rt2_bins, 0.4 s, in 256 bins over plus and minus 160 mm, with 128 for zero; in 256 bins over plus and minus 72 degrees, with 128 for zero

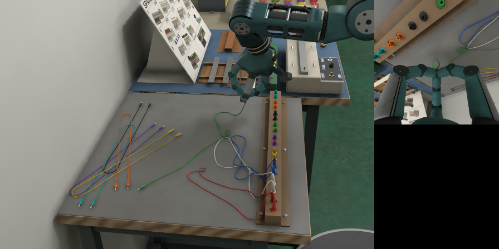R 403 -88 75, 28 -7 -96, 86 46 22, 2, tips 0 -10 137, 9 5 137, -7 4 136. Base. Camera 349 978 677, 16 -83 -54, -99 -16 -6

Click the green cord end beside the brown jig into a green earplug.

0 108 140 130 158 126 57 255 128 128 128 128 128 128 128 128 128 128 128 128
